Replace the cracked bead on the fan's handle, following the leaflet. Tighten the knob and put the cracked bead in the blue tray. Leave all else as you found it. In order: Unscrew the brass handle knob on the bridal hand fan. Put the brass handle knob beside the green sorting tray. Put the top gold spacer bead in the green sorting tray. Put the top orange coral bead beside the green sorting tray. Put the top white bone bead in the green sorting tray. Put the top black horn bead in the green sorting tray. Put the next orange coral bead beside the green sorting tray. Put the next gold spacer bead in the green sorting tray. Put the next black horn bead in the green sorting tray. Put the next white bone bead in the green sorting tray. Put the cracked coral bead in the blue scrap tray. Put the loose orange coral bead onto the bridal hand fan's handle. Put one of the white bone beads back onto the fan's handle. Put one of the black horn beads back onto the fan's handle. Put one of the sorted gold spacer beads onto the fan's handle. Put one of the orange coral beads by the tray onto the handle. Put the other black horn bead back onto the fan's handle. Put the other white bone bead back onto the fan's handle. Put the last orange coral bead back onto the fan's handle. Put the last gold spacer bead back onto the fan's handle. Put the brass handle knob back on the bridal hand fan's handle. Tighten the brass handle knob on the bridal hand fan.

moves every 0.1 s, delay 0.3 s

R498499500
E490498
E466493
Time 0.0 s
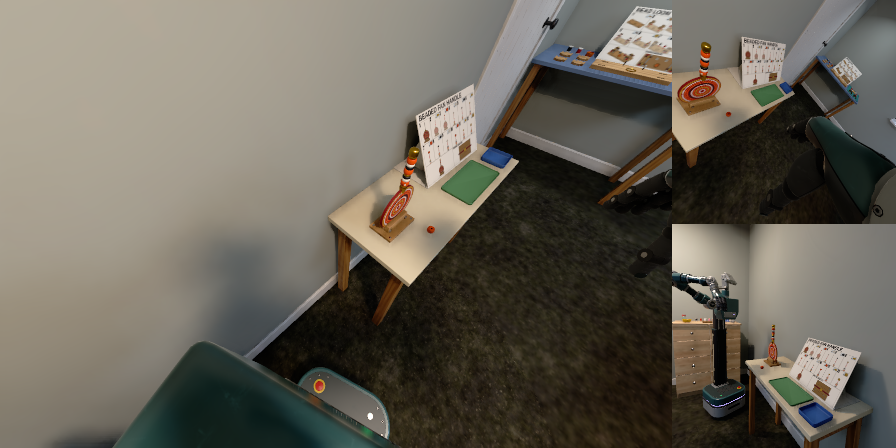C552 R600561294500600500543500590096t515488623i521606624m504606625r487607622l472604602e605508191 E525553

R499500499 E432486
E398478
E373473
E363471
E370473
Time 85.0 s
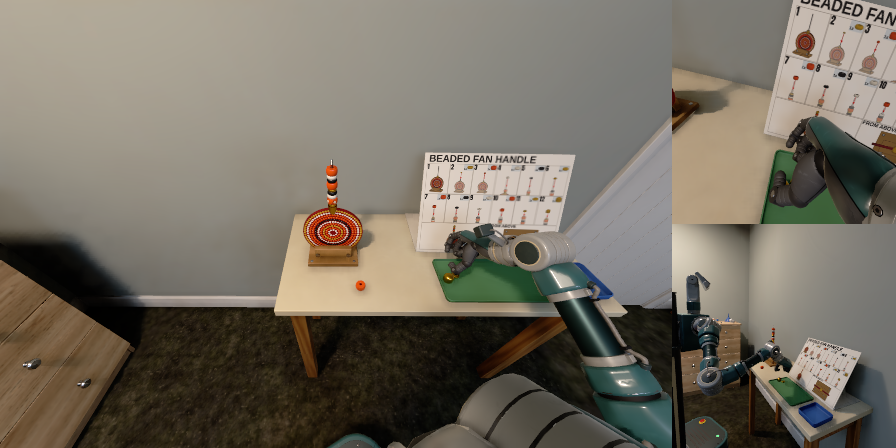C542 R570617350458591506515500599023t516520607i517573608m506544573r490540565l478540558e605603249 E475542

R456462512500497501500e509467542
R455462512500497501500e507461543
R456461512500497501500e506453542
R456461511501497500500e504443540
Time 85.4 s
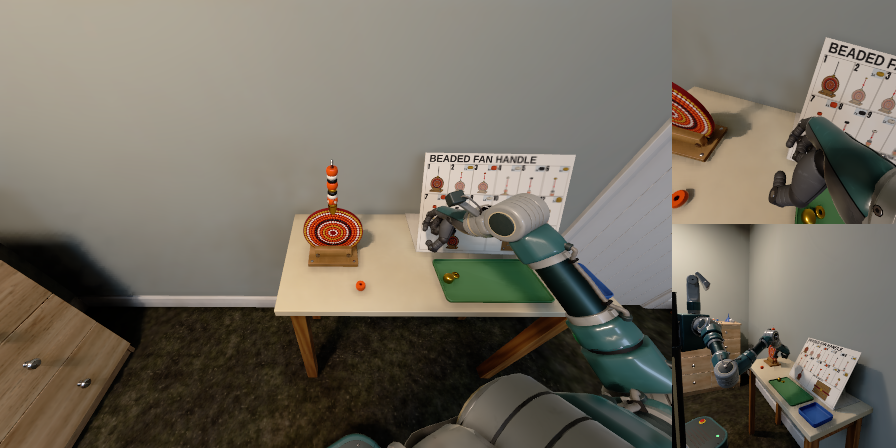C542 R553601355458591504511501599023t516520607i517573608m506544574r490540566l479539559e609592266 E475542

R456462511501497500500e501432536
R456462511500497501500
R456462512500497501500
R457462512
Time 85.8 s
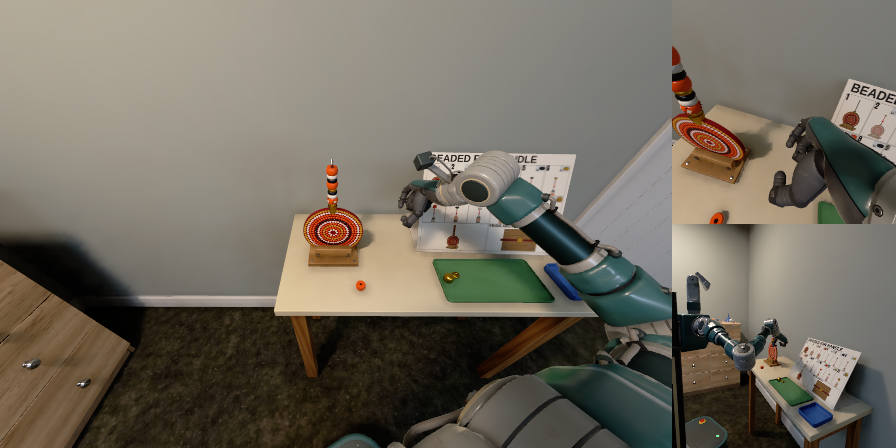C542 R535585360458591503507500600023t516520607i517573608m506544574r490540566l479539559e611567283 E475542

R456466510500498501500e473432521
R455473508500498501500
R455485505500498501500
R458493502
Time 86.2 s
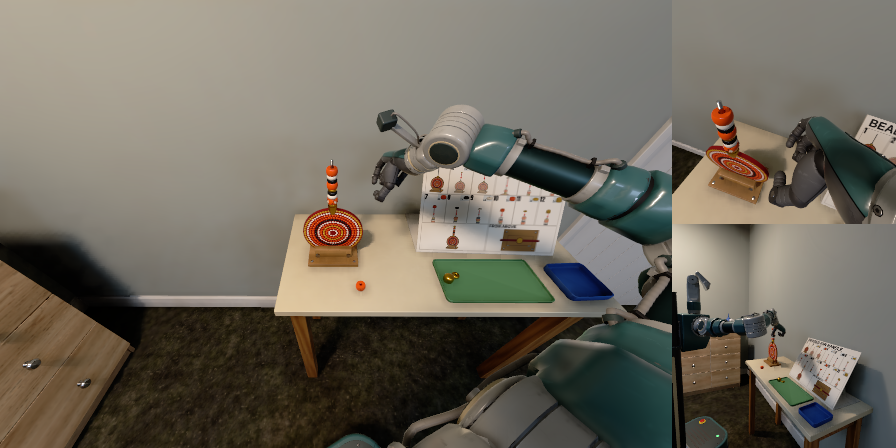C542 R518571365458591501504500600023t516520607i517573608m506544574r490540566l479539559e603533293 E475542

R468499500
R479500499
R490500499
hold
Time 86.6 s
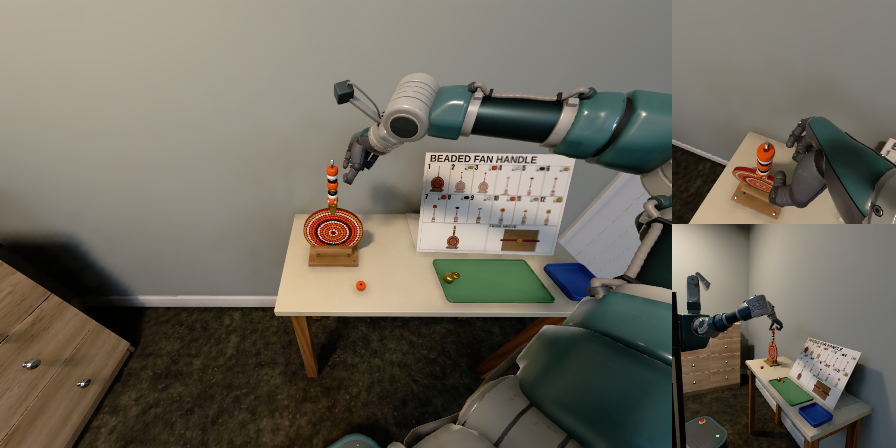C542 R501565367458591500502501600023t516520607i517573608m506544574r490540566l479539559e591518300 E475542

hold
hold
hold
hold
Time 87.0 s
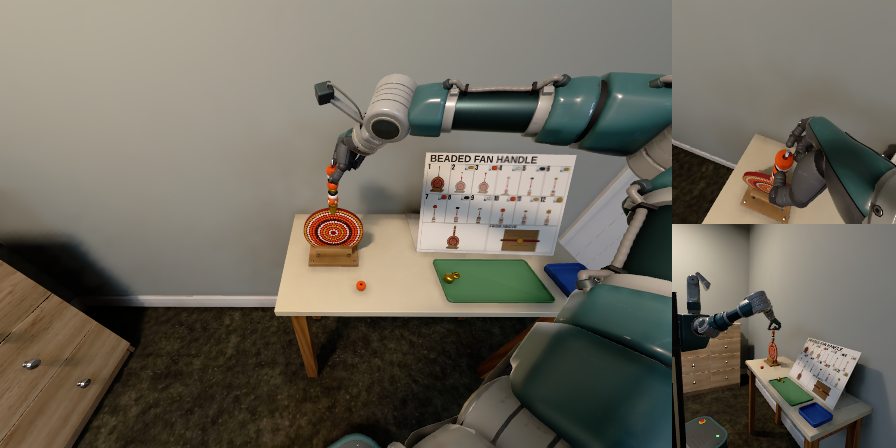C542 R497565368457590501503501600023t516520607i517573608m506544574r490540566l479539559e589517301 E475542

hold
R500499498
hold
R500499498
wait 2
R499499498t501505500i501495500
R499499498500501500500
Ri500495500
R499499498t500503500i500495500
Ri500495500
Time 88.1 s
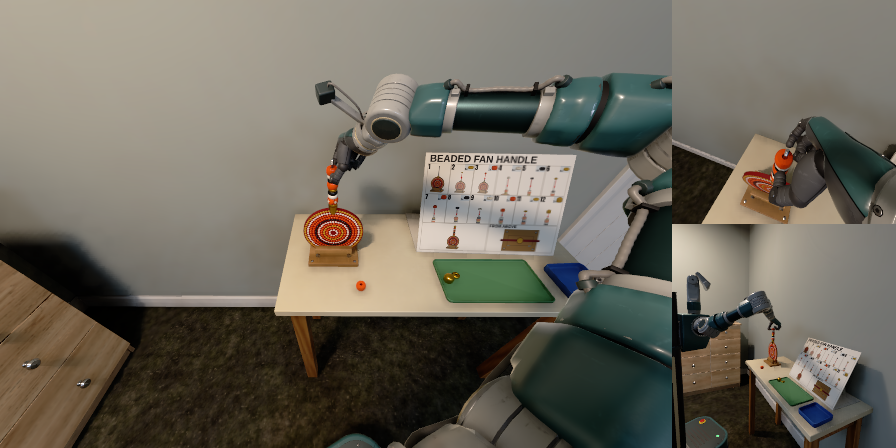C542 R497565367457590501503501600020t517522607i517571608m506544574r490540566l479539559e589517300 E475542

Rt500502500i500495500
Rt500498500i500499500
Rt500501499i500498499m500500499r500500499
Rt501504498i501496498m500500497r500500497l500500498
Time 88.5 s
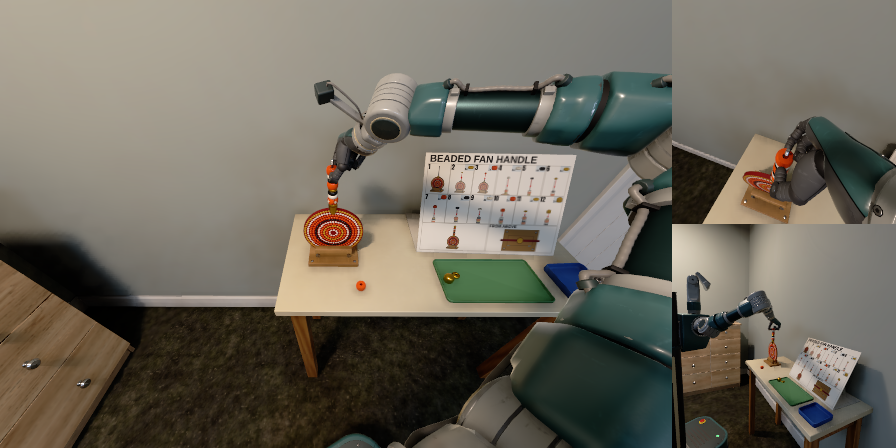C542 R497565367457590501504501600014t517526607i517565608m506544574r490540566l479539559e589517300 E475542

R499498499t501506497i501495497
R499491499t500505498m500500497r500500497l501500497
R499482499t500506499i501493498m500500497r500500497
R500470499t500505499m500500497r500500497l501501497
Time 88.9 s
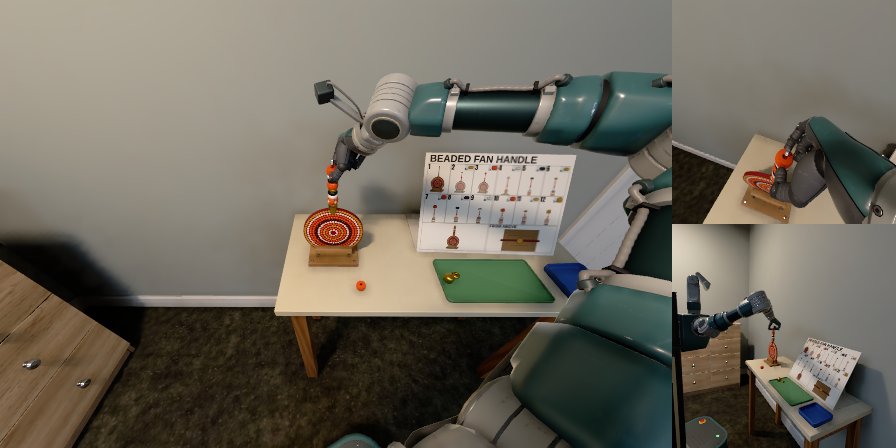C542 R497565367457590501503501600013t517527606i518564608m507544572r490540564l479539558e589517300 E475542

R502464499m500500497r500500497
R513469496i501493497m500500497r500500497l500500498
R527482492m500500497l500500498
R540502488500501500500m500500497r500501497l500500498
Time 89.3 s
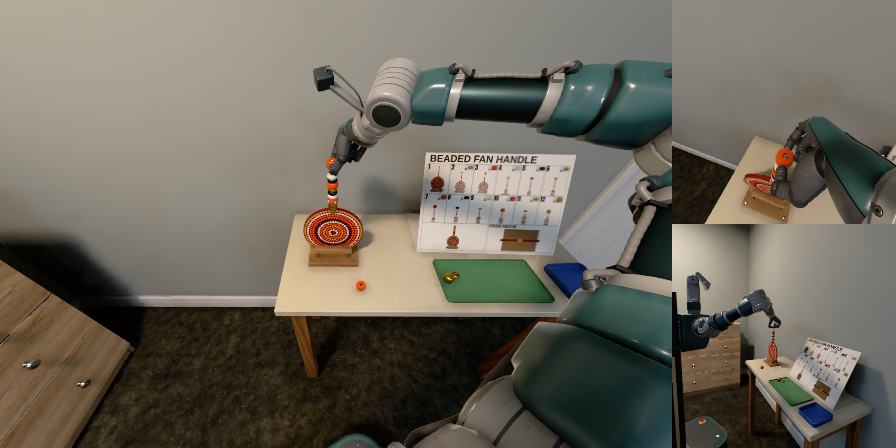C542 R497557367457590501503501600012t517527607i518564608m507544568r490540561l479540555e589514299 E475542

R545519486
R545532486500502499500m500501498l500501499
R542537487500502499500
R539540488500502499500r499501499l500501499
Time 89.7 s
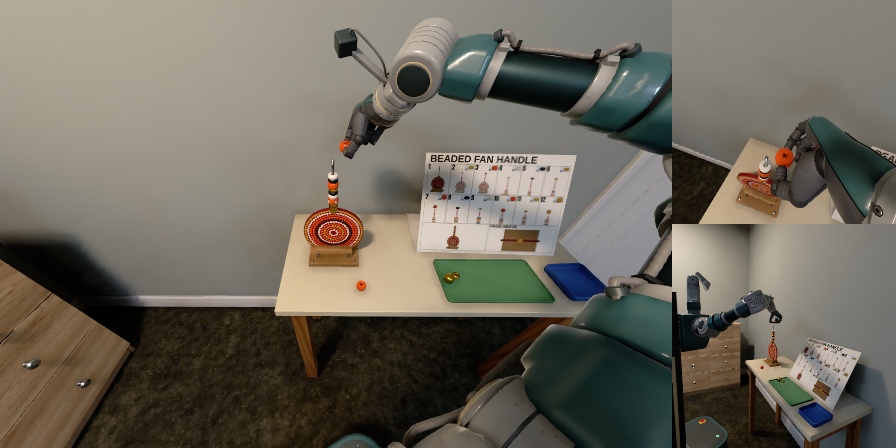C542 R509552364457590501504501600011t517528607i518564608m507544565r491540558l479540553e600524292 E475542

R539541488501502500500
R540541488500502499500e506599480
R541540488500502499500r500502499l500501499e498589473
R542540487500502499500e493574466
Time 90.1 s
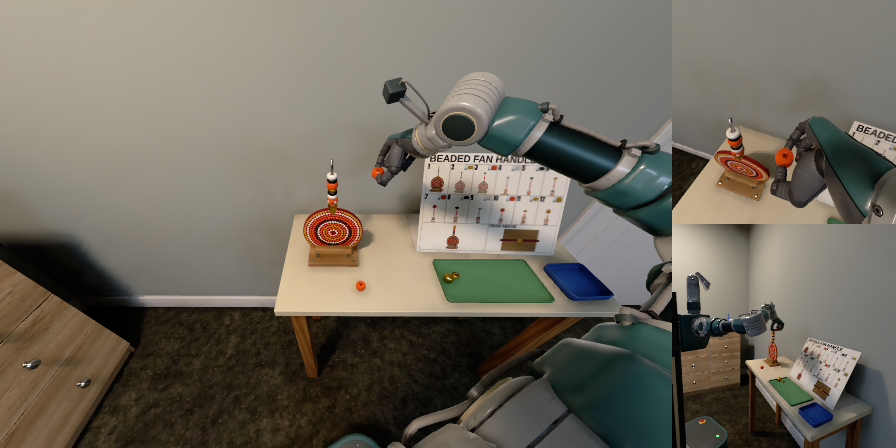C542 R526568360457590502506501600012t517528607i518564608m507545563r490541556l478541552e610557287 E475542

R542541487500503499500e490566462
R542541488e489554459
R542541488500502498500e489544458
R542540488500502499500e489535457
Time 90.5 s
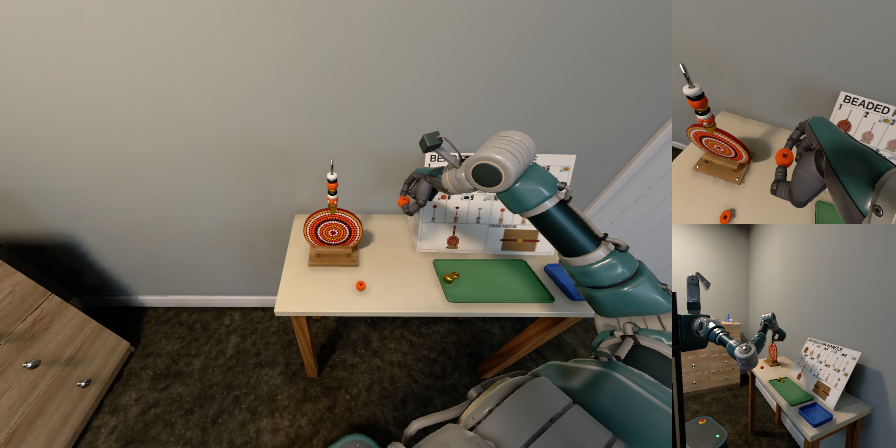C542 R542584355457590503508500600012t517528607i518564608m507545563r490543556l478542551e608589274 E475542

R542540487499503499500
R542540487
R541541488500502499500
R541540488500502499500
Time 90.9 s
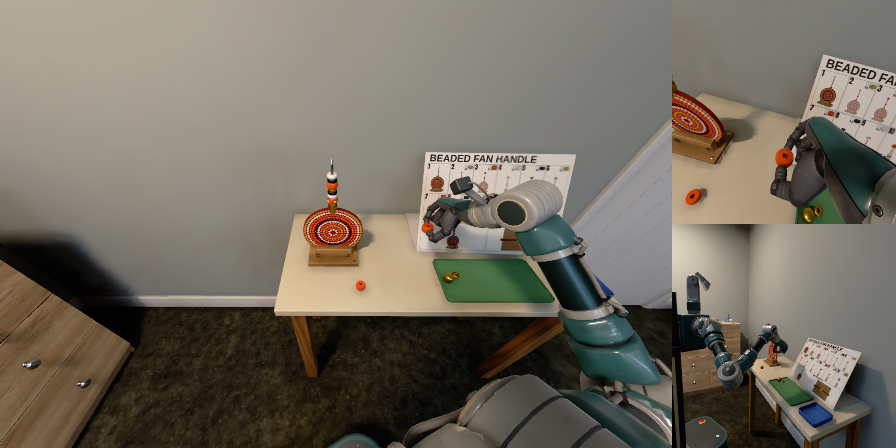C542 R559601351457590505511500599012t517528607i518564608m507545563r490543555l478542550e603605257 E475542

R540539488500502499500
R538537489500502499500
R534534490500502499500
R525525493
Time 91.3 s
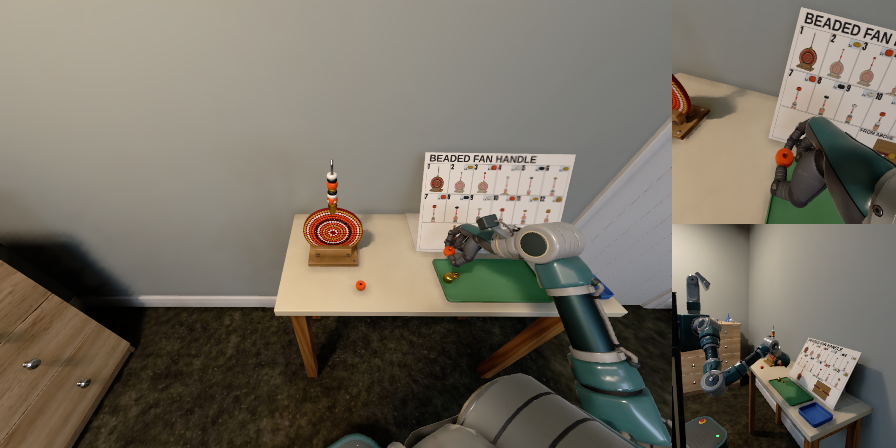C542 R576617346458590505514501599012t517528607i518564608m507545563r490543555l478542550e598612244 E475542

R515515495500501500500
R507506498
R502502499
hold
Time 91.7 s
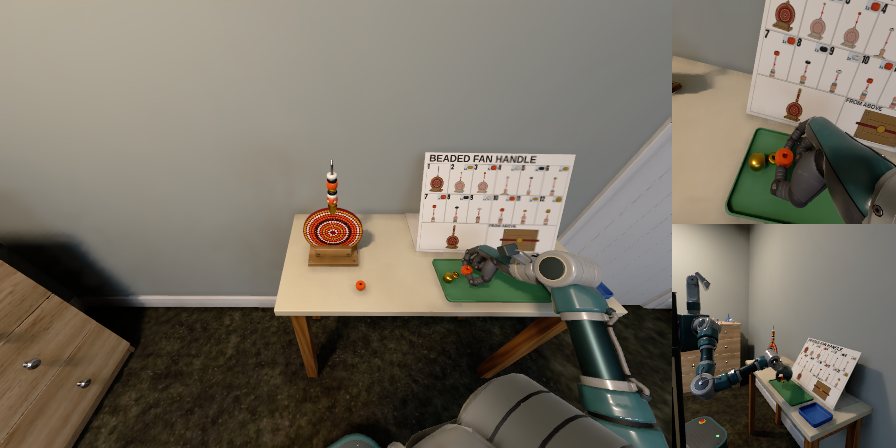C542 R588630343458590506516500599012t517528607i518564608m507545563r490543555l478542550e595614238 E475542

hold
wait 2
R498499500
hold
hold
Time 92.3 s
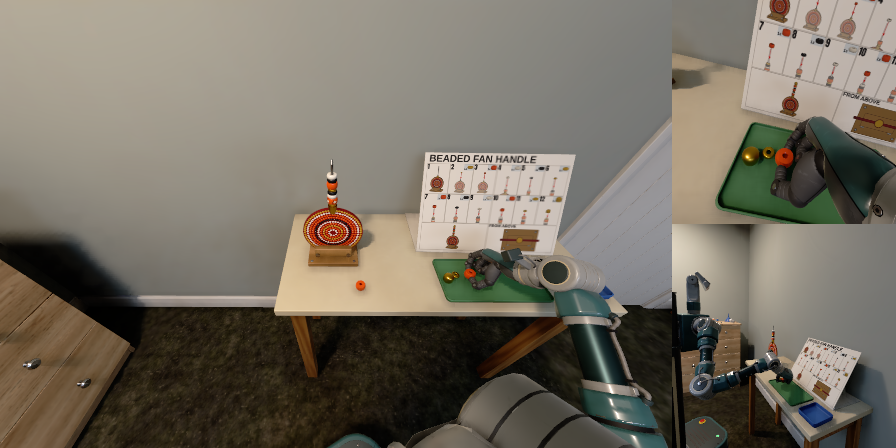C542 R590631343458590507516500599012t517528607i518564608m507545563r490543555l478542550e595614238 E475542

hold
R500501500
R500503501
R499504501
R499505500
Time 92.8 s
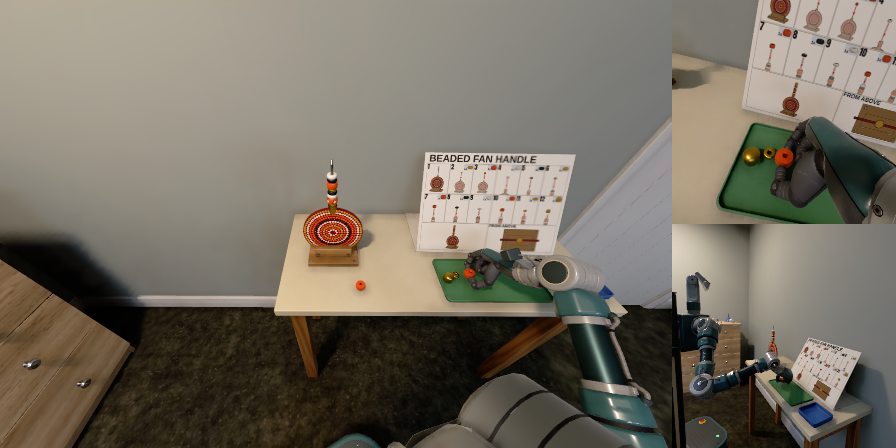C542 R589631343458590507516500599012t517528607i518564608m507545563r490543555l478542550e595614238 E475542

R499505500
R499505500
R499505500
R499505500
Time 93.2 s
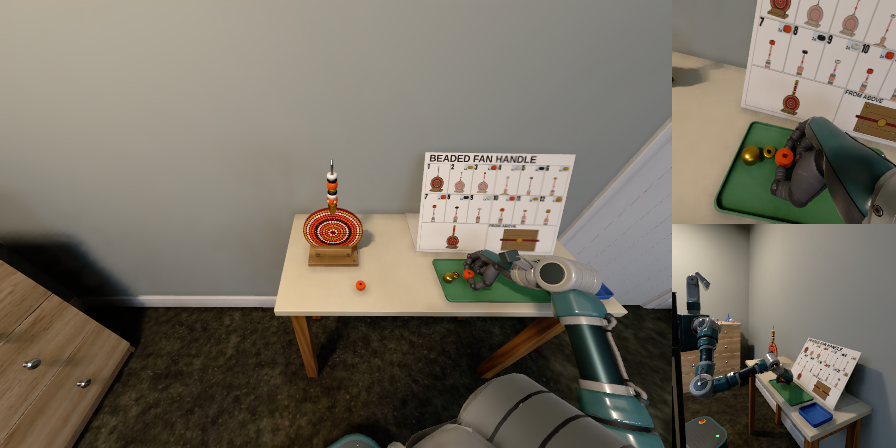C542 R590633343458590506516500599012t517528607i518564608m507545563r490543555l478542550e595615238 E475542

R500505500
R500505499
R499505499
R499505499
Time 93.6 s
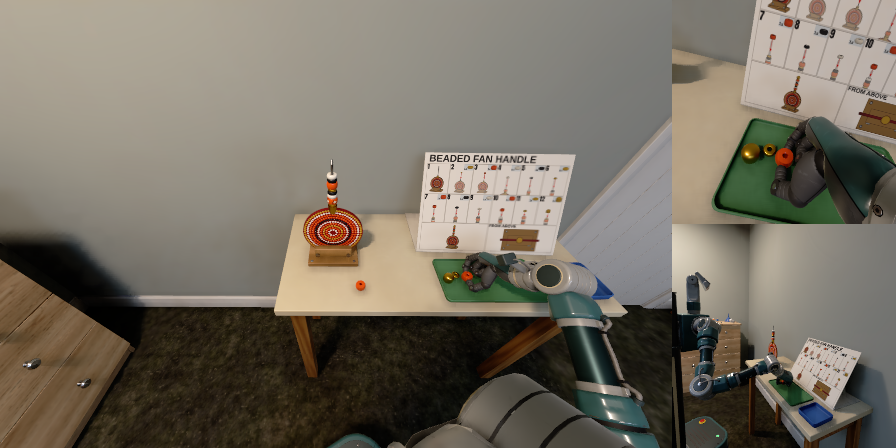C542 R590635343458590507516500599012t517528607i518564608m507545563r490543555l478542550e594615237 E475542

R499499500
hold
hold
hold
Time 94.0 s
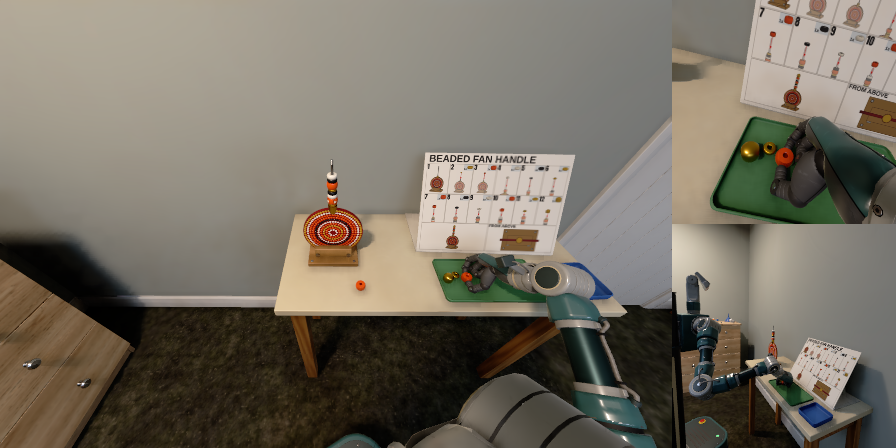C542 R590636344458590507516500599012t518528606i518564608m507545563r490543555l478542550e594615238 E475542

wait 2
R499499499500501500500t500502499i501496498
Rt500501500i500499500
Rt500499500i500501500
R500499500t500498500i500501500
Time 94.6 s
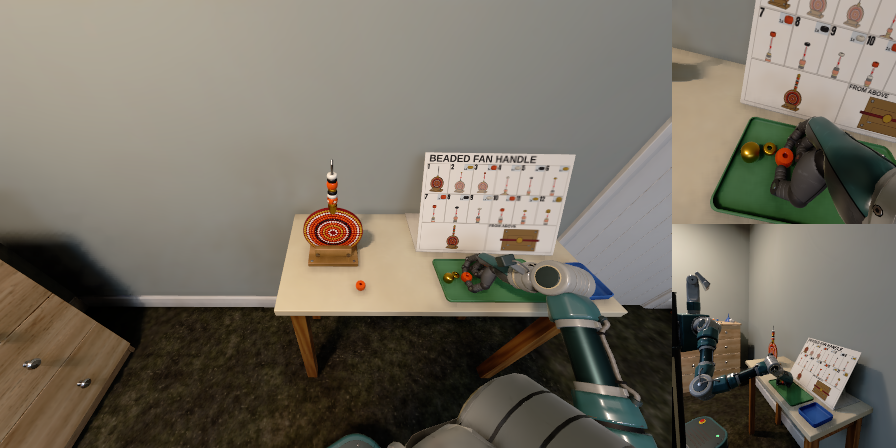C542 R590636343458590507516500599012t518528607i518564608m507545563r490543555l478542550e594615237 E475542

R500494500t500497499i500501499
R498487500t500497500i500502500
R490476502t499494500i499506500m500499504r500499502l500499501
R481468506t499497500i499505500m500499507r500498506l501498505
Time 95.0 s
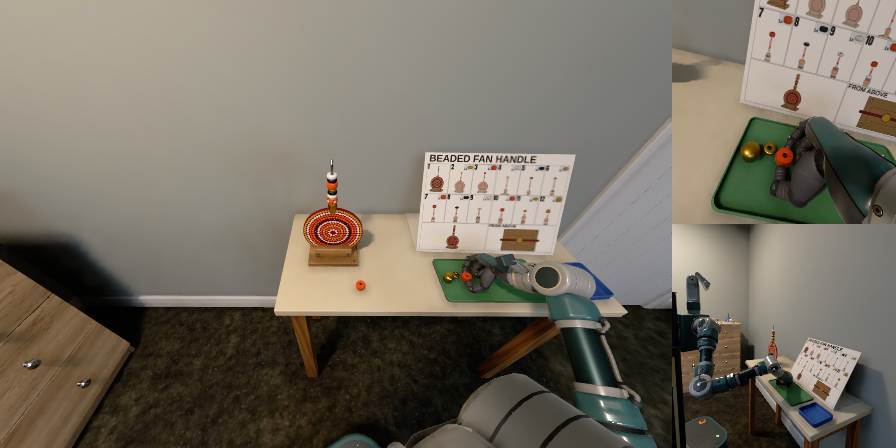C542 R590636343458590507517500599014t518526607i517566608m507545563r490543555l478542550e594615237 E475542

R470465510500498500500m500499507r500498505l500498504
R461466512m500500506r500497504l501498506
R457466513500497500500m500500504r500498504
R456466513m500500503l501499504
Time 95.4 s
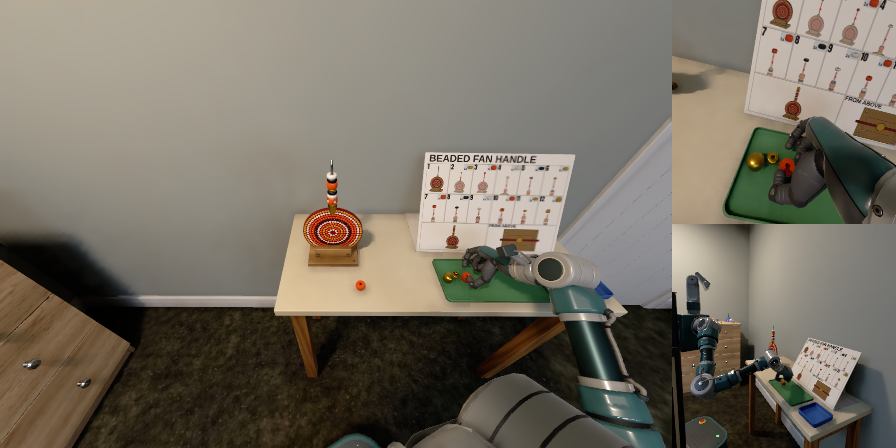C542 R585626345458590507517500599021t517521607i517572608m507543568r490541559l478540553e597613242 E475542

R456466513500497500500
R456466512r500500502
R457466512501497501500r500501501
R457466513501497501500r500501501
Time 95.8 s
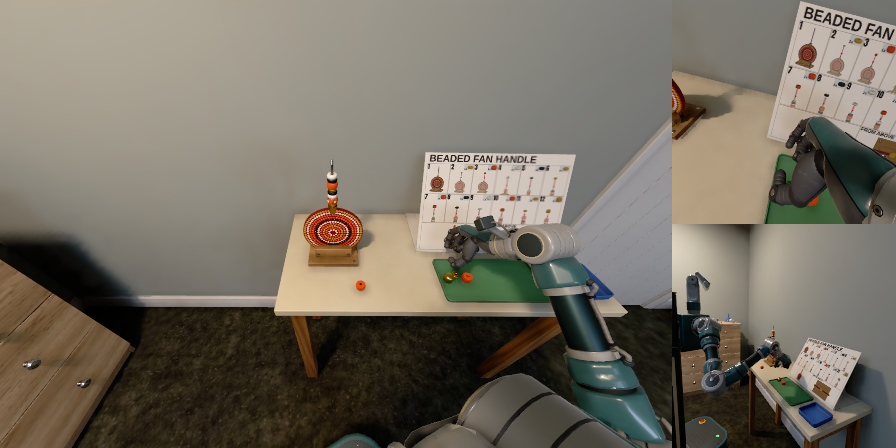C542 R568612350458591505514501599021t517522607i517572608m507543574r490539564l479539559e601608254 E475542

R456466513500497501500r500501501e511467540
R456466512500497500500
R456466512500497501500
R457467512501497501500
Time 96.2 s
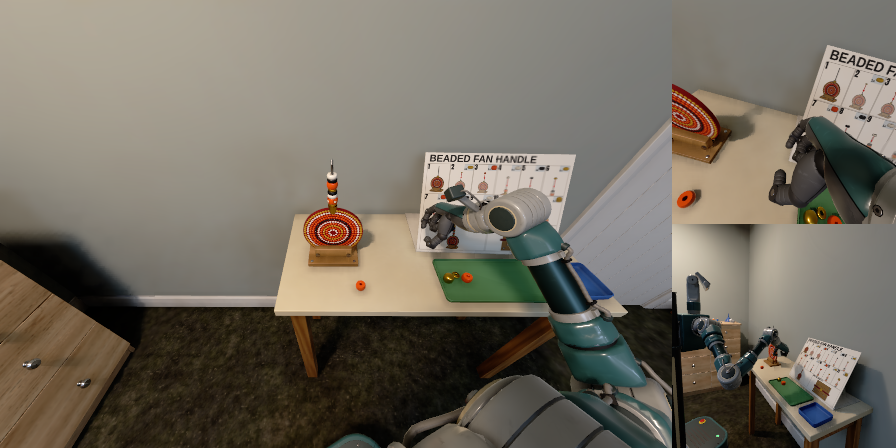C542 R551598355458591504510500600021t517522606i517572608m507543574r490540565l479539559e605598270 E475542

R463472510
R470477507500498501500
R474480506500498501500e507427510
R475479506e502406504
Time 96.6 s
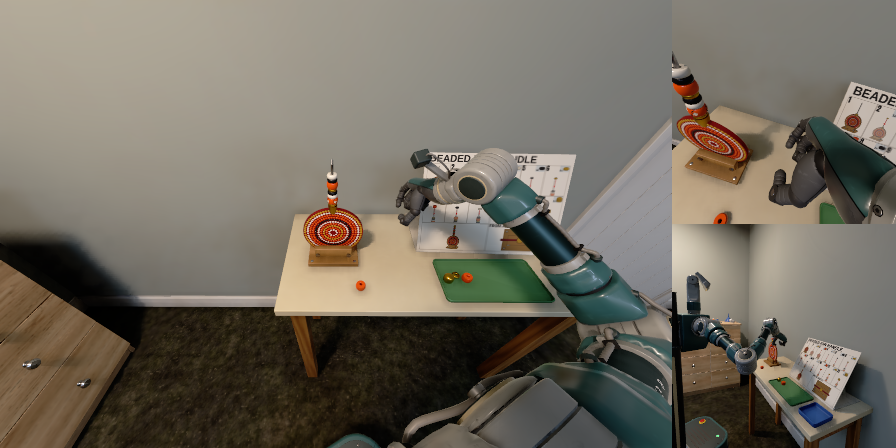C542 R534585360458591502507500600021t517522606i517572608m507543574r490540566l479539559e608576285 E475542

R471477507500498500500e489403506
R467475508e478420510
R462479509500498501500
R459480508500498501500
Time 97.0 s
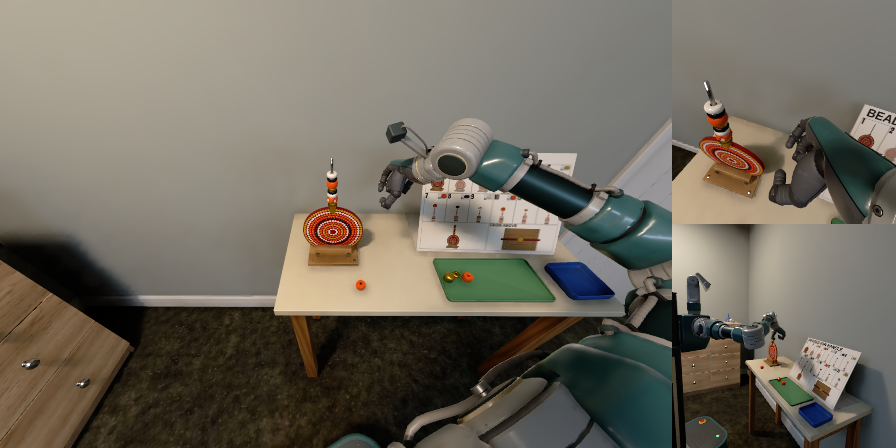C542 R524577363458591502505500600021t517522606i517572608m507543574r490540566l479539559e608540288 E475542

R457487505
R459494502
R468499500
R479500499
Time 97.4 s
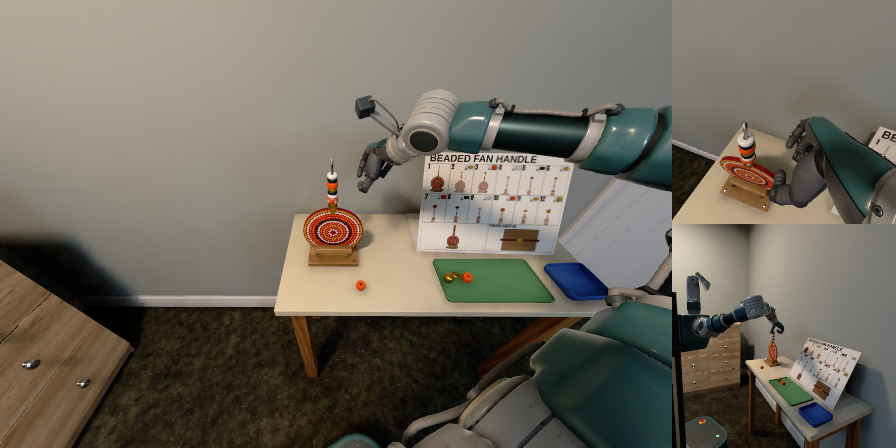C542 R509568367458591500503501600021t517522606i517572608m507543574r490540566l479539559e594517295 E475542

R489500498
hold
hold
hold
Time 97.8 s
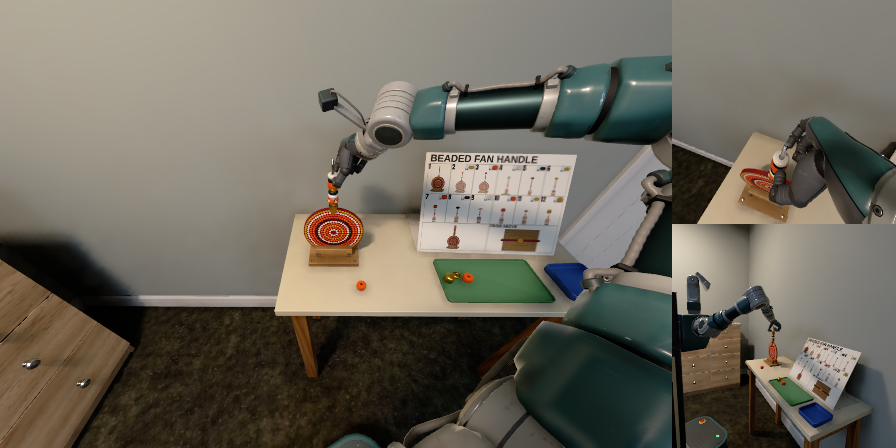C542 R497568367458591501503501600021t517522606i517572608m507543574r490540566l479539559e586510298 E475542

hold
R499500499
Rt500502500i500498500
R500500499t501505500i501495500
Ri501495500
R501500499500501500500i500495500
Rt500502500i501495500
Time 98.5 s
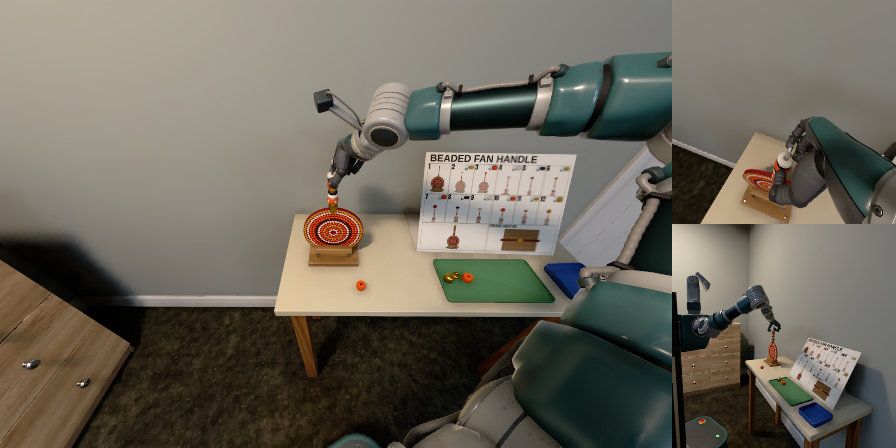C542 R497568367458591501503501600020t517523607i517571608m507543574r490540566l479539559e586510298 E475542

Ri501495500
R499499499t500502500i501495500
Rt500499499i500499499
Rt500502498i500497498m500500499r500500499l500501499
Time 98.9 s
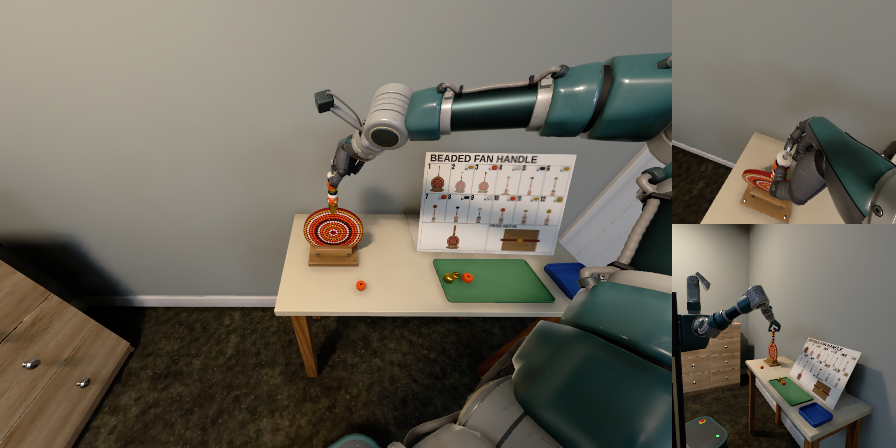C542 R497568367458591501504501600012t518527607i518564608m507543574r490540566l479539559e586510298 E475542

Rt500505498i500496497m500500497r500500497l501500497
hold
R499495499t500505499i501494498m500500497r500500497l501500497
R499489499m500500497r500500497l500500497
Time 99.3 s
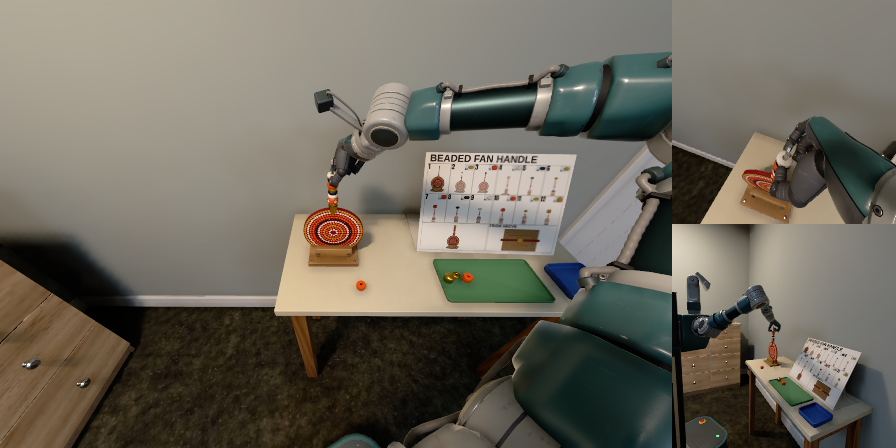C542 R497568368458591501504501600011t517527606i518563608m507543573r490540565l479539559e586510298 E475542

R499480499m500500497
R500473500m500500497r500500497l500500498
R499469500m500500497r500500497l500501498
R500469500
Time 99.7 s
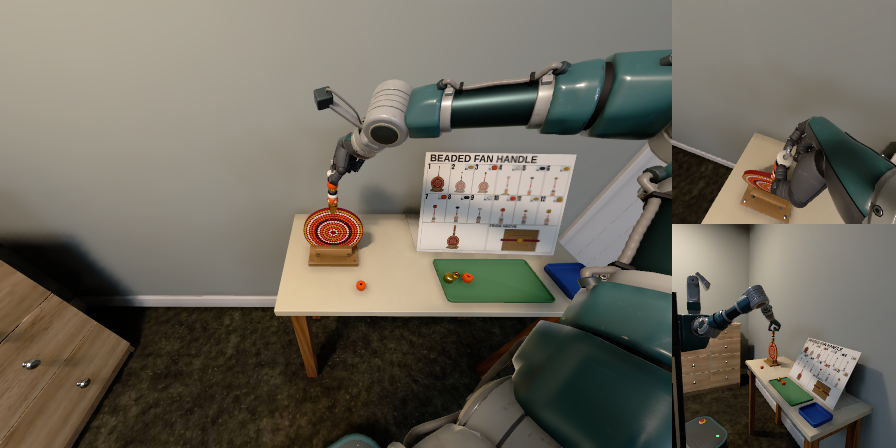C542 R497565367458591501504501600009t517529607i518563608m507543569r490540561l479539555e586509298 E475542

R510474498m500500497r500501498l500501498
R523482495
R536496491
R543511489m500501498r499501499l500501499
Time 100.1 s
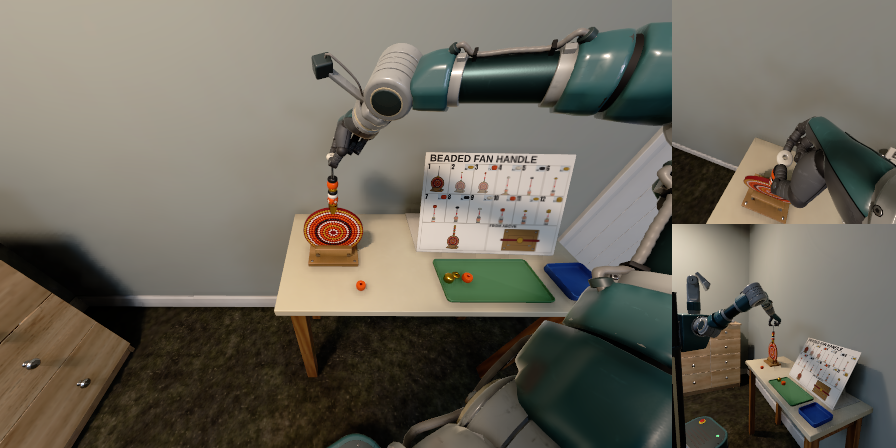C542 R497554368458591501504501600009t518529607i518563608m507543566r491540558l479540553e587507295 E475542

R544526489
R542533490501500500500
R537534490m500501500r500501499l500501500
R533531491
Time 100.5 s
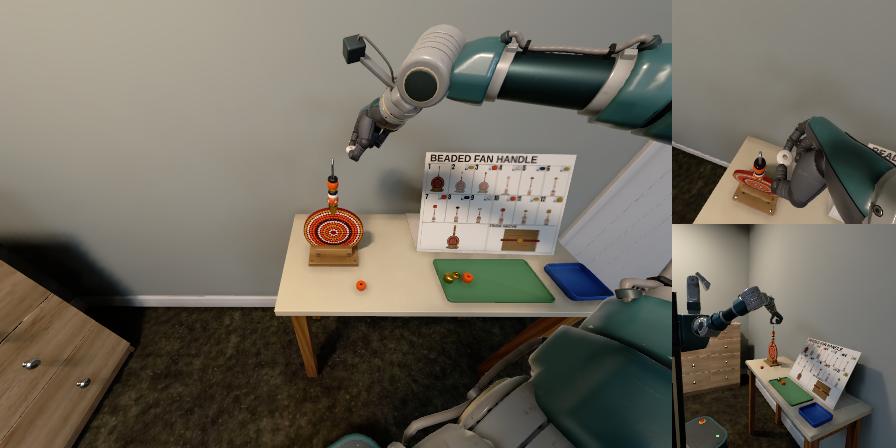C542 R512554365457590501503501600009t518529607i518563608m507544563r490541557l478541551e601521289 E475542

R531530491e507608501
R534533491e495613496
R540536491e489598484
R543537490
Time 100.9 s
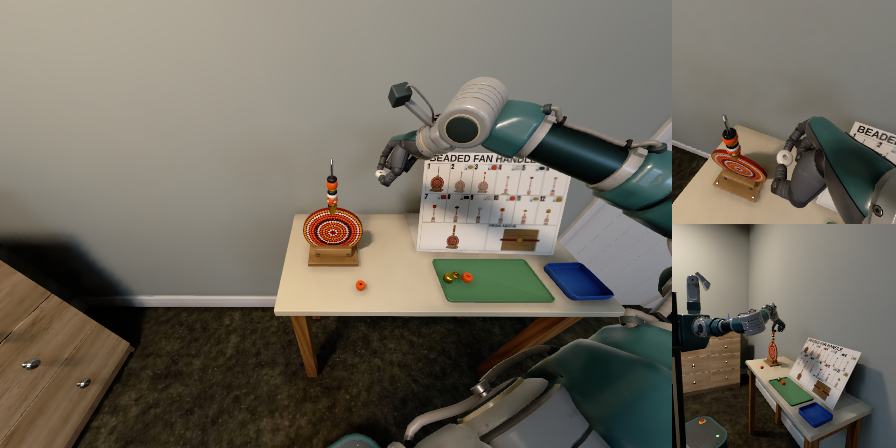C542 R527568361457590501503500600010t518529607i518563608m507545563r490542556l478542551e610557287 E475542

R543537489500501498500
R543538490
R542537490
R542537490
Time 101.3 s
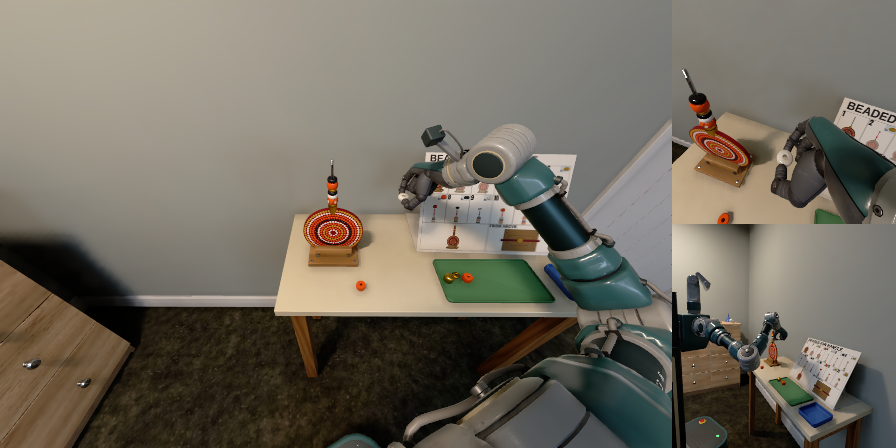C542 R542582358456590501502500600010t518529607i518563608m507545563r490542556l478542551e605592279 E475542

R542536490
R542537490
R541537490499500499500
R540537490
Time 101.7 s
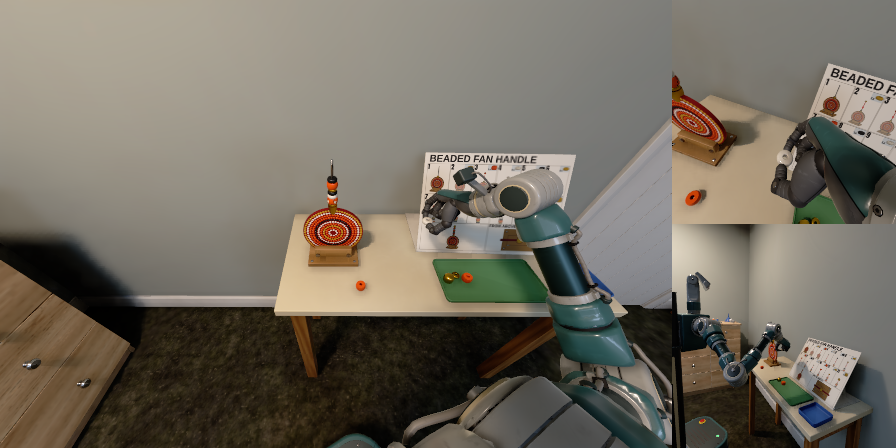C542 R559598354457590501503500600010t518529607i518563608m507545563r490542556l478542551e600606265 E475542

R540536490
R540536490500500499500
R539535490
R536533491
